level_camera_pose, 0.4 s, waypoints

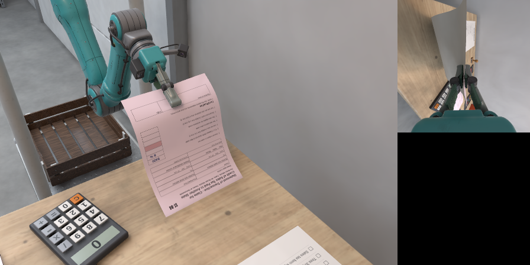R -62 446 698, 49 47 -74, 25 -88 -39, 1. Camera 1534, -1 61 79, 100 1 0
R485611424549547426525412461001

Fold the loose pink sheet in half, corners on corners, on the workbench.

R489601417545557431532418452000
